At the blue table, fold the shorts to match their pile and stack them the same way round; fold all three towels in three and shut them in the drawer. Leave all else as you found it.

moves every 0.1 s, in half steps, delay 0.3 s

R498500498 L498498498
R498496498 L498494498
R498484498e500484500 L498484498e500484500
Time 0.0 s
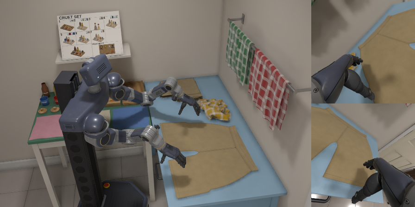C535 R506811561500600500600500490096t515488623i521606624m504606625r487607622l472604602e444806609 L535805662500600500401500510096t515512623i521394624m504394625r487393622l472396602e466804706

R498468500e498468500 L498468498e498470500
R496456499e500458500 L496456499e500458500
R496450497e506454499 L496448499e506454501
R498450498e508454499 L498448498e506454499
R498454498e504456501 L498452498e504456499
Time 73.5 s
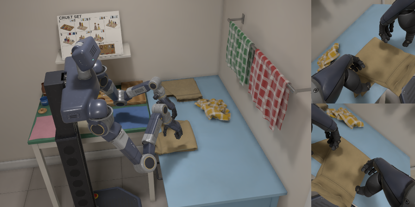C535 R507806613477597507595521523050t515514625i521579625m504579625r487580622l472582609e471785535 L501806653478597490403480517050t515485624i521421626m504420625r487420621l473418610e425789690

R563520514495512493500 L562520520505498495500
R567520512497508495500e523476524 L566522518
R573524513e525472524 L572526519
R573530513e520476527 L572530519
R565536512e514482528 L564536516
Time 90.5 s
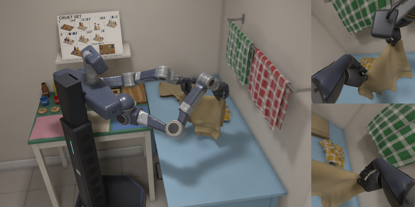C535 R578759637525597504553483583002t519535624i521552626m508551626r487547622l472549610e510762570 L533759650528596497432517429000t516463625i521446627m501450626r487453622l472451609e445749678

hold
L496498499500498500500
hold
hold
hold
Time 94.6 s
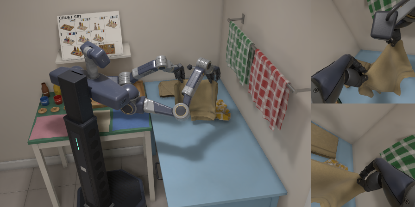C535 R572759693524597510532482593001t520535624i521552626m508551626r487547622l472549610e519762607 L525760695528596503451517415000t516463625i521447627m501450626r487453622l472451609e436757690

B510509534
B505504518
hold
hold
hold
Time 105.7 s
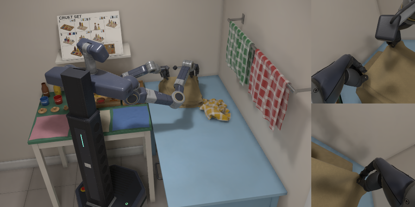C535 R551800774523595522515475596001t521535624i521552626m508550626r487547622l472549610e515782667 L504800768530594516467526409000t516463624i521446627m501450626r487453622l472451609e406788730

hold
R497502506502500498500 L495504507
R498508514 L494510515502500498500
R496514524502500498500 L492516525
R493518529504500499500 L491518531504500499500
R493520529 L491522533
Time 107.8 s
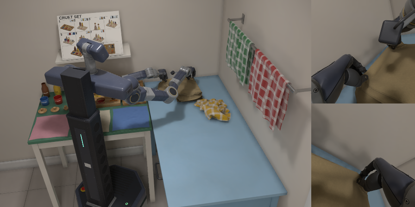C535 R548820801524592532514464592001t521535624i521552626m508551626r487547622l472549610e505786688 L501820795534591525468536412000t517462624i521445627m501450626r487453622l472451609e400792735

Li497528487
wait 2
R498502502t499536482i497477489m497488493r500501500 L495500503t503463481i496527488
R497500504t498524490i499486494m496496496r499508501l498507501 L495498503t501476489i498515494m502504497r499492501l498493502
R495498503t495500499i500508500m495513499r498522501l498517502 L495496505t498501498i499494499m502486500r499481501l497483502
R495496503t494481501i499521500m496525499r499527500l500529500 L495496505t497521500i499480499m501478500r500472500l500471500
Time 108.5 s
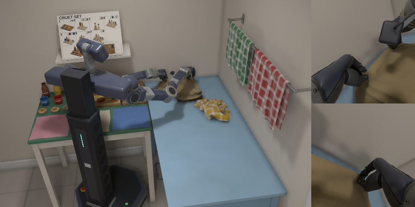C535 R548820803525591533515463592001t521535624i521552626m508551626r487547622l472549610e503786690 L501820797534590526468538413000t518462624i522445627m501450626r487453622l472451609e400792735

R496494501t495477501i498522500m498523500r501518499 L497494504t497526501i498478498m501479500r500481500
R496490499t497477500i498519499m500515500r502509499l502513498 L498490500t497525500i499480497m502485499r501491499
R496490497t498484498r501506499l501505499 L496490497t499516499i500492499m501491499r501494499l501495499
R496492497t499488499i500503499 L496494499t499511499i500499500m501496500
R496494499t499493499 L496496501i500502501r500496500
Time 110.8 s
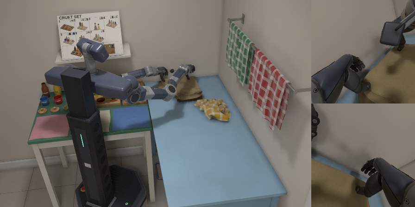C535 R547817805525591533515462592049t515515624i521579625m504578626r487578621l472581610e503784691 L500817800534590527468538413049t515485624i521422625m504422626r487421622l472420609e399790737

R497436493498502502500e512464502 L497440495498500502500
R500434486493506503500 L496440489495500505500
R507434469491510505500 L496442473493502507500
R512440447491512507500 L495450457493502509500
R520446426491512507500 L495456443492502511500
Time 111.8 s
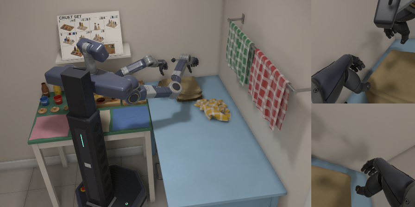C535 R552793789523595522528472592049t515515624i521579625m504578626r487579621l472581610e512773681 L499796787526595519464527411049t515485624i521422625m504422626r487421622l472420609e403783737

R520498424495514507500 L495490465495502507500
R520498424497516508500 L495490467495502505500
R520498424497516508500 L495490467497502506500
R520500422497516508500 L495490467497502506500
R520500422497516508500 L495492467495502507500
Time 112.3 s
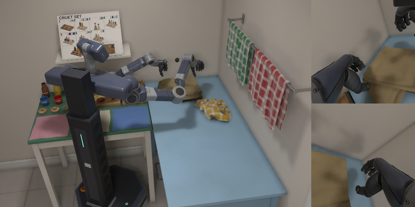C535 R558790766519597512541481589049t515515624i521579625m504578626r487579621l472581610e518773666 L498792774519598512461519410049t515485624i521422625m504422626r487421622l472420609e407781734

R521500420497516506500e502504450 L495492469495502507500
R521502420497516506500e500504449 L494492471497500506500
R521502420497516508500e497506453 L494492473497500506500
R521504420497516508500e497506457 L494494473495502505500
R523504421497516508500e495506457 L494494475495502505500
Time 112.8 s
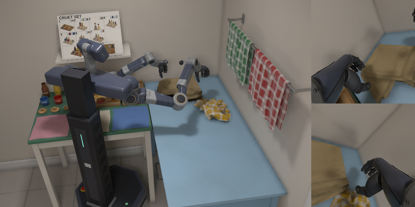C535 R564790744514599508556486582049t515515624i521579625m504578626r487579621l472581610e519776652 L497790765513599508458513410049t515485624i521422625m504422626r487421622l472420609e409779732

R521506418497516508500e493506456 L495494477497502506500
R521508416497516506500 L495494477497502506500
R523510417497516506500 L495496479497502508500
R523510417497516508500 L497496483495502507500
R522512414497516508500 L496496485495502505500
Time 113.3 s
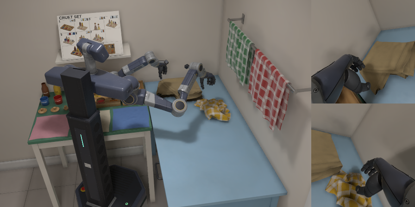C535 R570792722508600503569492572049t515515624i521579625m504578626r487579621l472581610e517778638 L496788758508600505457507410049t515485624i521422625m504422626r487421622l472420609e411777730

R521514416497516506500e486506459 L496498487497502506500
R516512434499512504500 L495498491
R511508455499508504500 L495498493498500502500
R506504477 L496498497
hold
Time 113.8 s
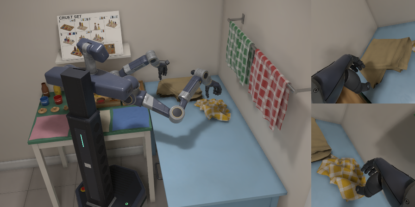C535 R577797696501600500580499560049t515515624i521579625m504578626r487579621l472581610e513781625 L496788753501600501454501411049t515485624i521422625m504422626r487421622l472420609e413774727

hold
hold
R496496499
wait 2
R498496502
hold
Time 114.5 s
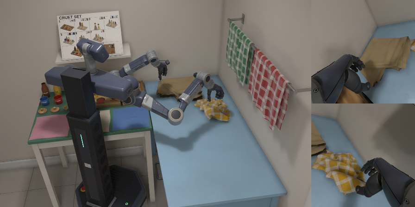C535 R578797692500600500582500558049t515515624i521579625m504578626r487579621l472581610e512781624 L495787753500600500455500411049t515485624i521422625m504422626r487421622l472420609e413774727

hold
hold
R496502497500510500500t500501500i500499500m500499500r501496500l500496500
R494504497500518500500t501511499i500494499m500497499
R494508497500526500500t500503500i500497500m500496500r500497500l500499500
R495510495500532500500t500510498i500494499m500496499l500499500
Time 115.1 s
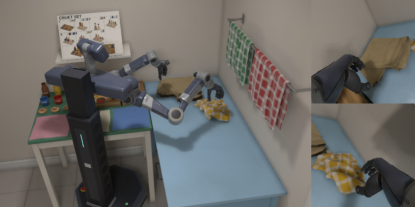C535 R578797693500600500582500557049t515515624i521579625m504578626r487578621l472581610e512781624 L495788753500600500455500411049t515485624i521422625m504422626r487421622l472420609e413774727

R492512497500532498500t501521495i499488498m500493499
R492510497500534498500t500498500i500500501m499500500e501500506
R494510497500534500500t499491502i500505501m500502501
R495510495500534500500i500507501m500503501
R493512495500534500500
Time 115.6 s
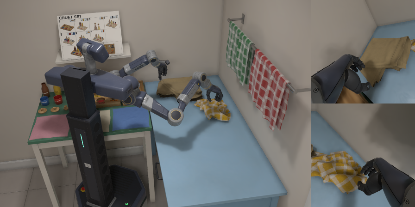C535 R577801692500600500595499533022t516533621i521567624m504571624r487575621l472577610e512783625 L495788753500600500455500411049t515485624i521422625m504422626r487421622l472420609e413774727

R493512495498534500500t500498500
R492512497498534500500
R494510497500534500500
R494510497500534500500e507498519
R493510495500534500500e507496519
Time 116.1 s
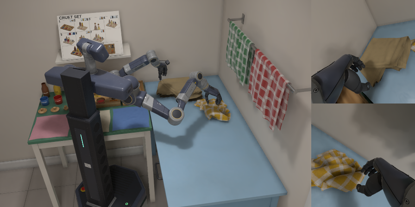C535 R576804691501600500600499500040t515520624i521574625m504574625r487575621l472577610e512784628 L495788753500600500455500411049t515485624i521422625m504422626r487421622l472420609e413774727

R493510495500532500500e506498523
R495510495500532500500e506500525
R494512497500534500500e506502527
R492512497500534500500
R492510497500534500500
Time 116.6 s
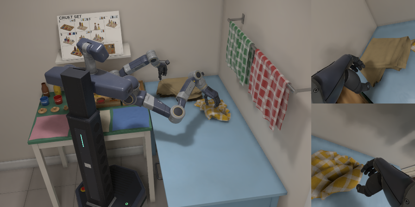C535 R575808690501600500595500468040t515519624i521574625m504574625r487575621l472577610e514784633 L495787753500600500455500411049t515485624i521422625m504422626r487421622l472420609e413774727

R495510495500534500500
R495512495500534502500
R492512497500534502500
R492510497500534500500
R493510495498534500500
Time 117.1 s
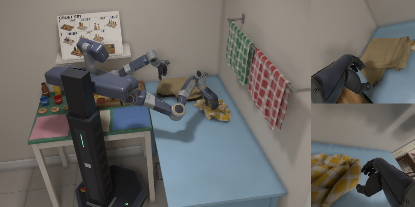C535 R574811689500600500579500439040t515519624i521574625m504574625r487575621l472577610e515785640 L495787753500600500455500411049t515485624i521422625m504422626r487421622l472420609e413774727

R493510495498532500500e504492525
R494510497500532500500e507482519
R496508497500526500500e508476511
R496504497500518500500e509474505
hold
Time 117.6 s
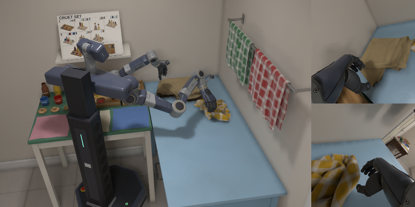C535 R573815688500600500553500415040t515519624i521574625m504574625r487575621l472577610e516784648 L495788753500600500455500411049t515485624i521422625m504422626r487421622l472420609e413774727

hold
hold
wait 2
R498500500
hold
hold
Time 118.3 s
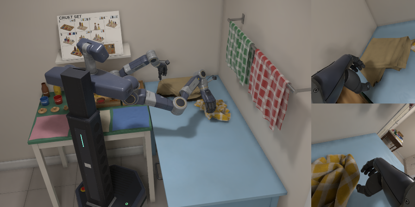C535 R573816688500600500546500411040t515519624i521574625m504574625r487575621l472577610e517781649 L495787753500600500455500411049t515485624i521422625m504422626r487421622l472420609e413774727

hold
R499506496502500498500
R499516492
R500526488504500499500
R500532488505500497500
R499534492505500497500
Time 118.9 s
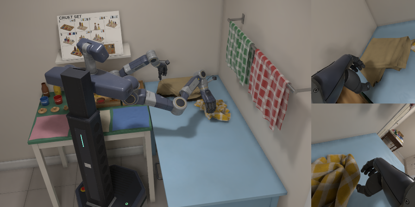C535 R573817688500600500546500411040t515519624i521574625m504574625r487575621l472577610e517781648 L495788753500600500455500411049t515485624i521422625m504422626r487421622l472420609e413774727

R497534495504500499500e493514493
R496534497
R498534498
R498528498
R498518500
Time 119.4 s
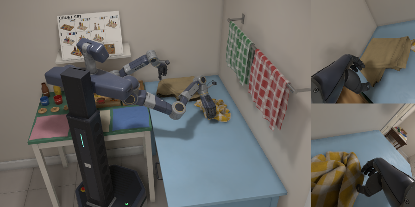C535 R573826686502600504546503411040t515519624i521574625m504574625r487575621l472577610e515787645 L495787753500600500455500411049t515485624i521422625m504422626r487421622l472420609e413774727

hold
hold
hold
hold
R495504503t500504500i500497500m500496500r500496500l500497500
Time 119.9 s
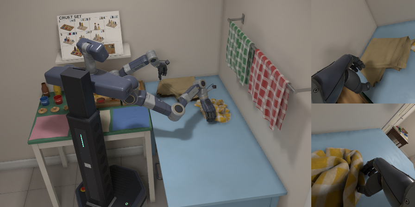C535 R574832686502600504546503411040t515519624i521574625m504574625r487575621l472577610e514789645 L495787753501600500455500411049t515485624i521422625m504422626r487421622l472420609e413774727

R493504505t500505500i500496500r500495500l500496500
R493504505m500495500r500495500
R493504505t500504500i500496500m500496500r500495500l501495500
R493504507t500503500i500496500m500496500r500495500l501495500
R493504507t500503500i500496500m500496500r500495500l500495500
R493504507t500503500i500496500m500496500r500495500l500495500
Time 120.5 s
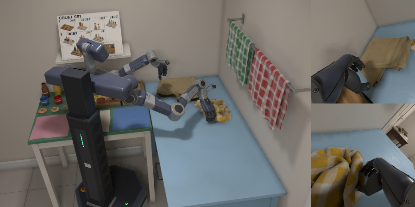C535 R573832686502600504546502411032t515523624i521571625m504570625r487570621l472573610e514789645 L495787753500600500455500411049t515485624i521422625m504422626r487421622l472420609e413774727

R493504507t500503500i500496500m500496500r500495500l500495500
R493504507t500503500i500496500m500496500r500495500l500494500
R493504505t500504500i500496500m500496500r500495500l500494500
R493504505t500504500i500496500m500496500r500495500l500494500
R493504507t500504500i500496500m500496500r500495500l500494500
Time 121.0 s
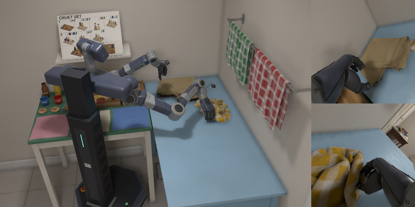C535 R573832688502600504546503411022t515528624i521566625m504564625r487562621l472565610e514790646 L495787753500600500455500411049t515485624i521422625m504422626r487421622l472420609e413774727

R493504507t500504500i500496500m500496500r500495500l500494500
R493504505t500504500i500496500m500496500r500495500l500494500
Rt500504500i500496500m500496500r500495500l500494499
Rt500505500i500496500m500495500r500495500l501495499
R496504501t500505500i500496500m500495500r500495500
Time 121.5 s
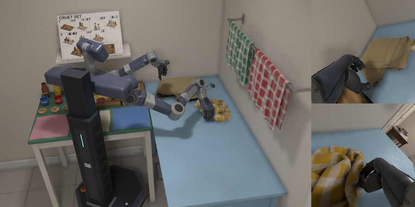C535 R572832689502600504546503411011t515533624i521561625m504558625r487555622l472556610e514790647 L495787753500600500455500411049t515485624i521422625m504422626r487421622l472420609e413774727

Rt500506500i500495500m500495500
Rt500507500i500495500m500495500
Rt500502499i500494499m500494499
Ri500493499
Ri500493499m500498499
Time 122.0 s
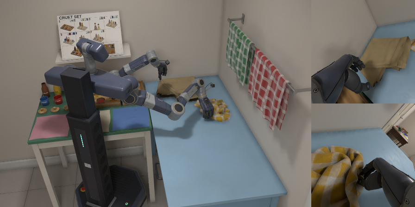C535 R572832690502600504546503411003t515537625i521556626m504553626r487547622l473549609e514790648 L495787753500600500455500411049t515485624i521422625m504422626r487421622l472420609e413774727

Rt500505499m500498499
Rt501520494i499492497m501495498
Rt503533486i498485493m501491495
R496504501t505542478i498479489m501488493
R495492493
R496480487
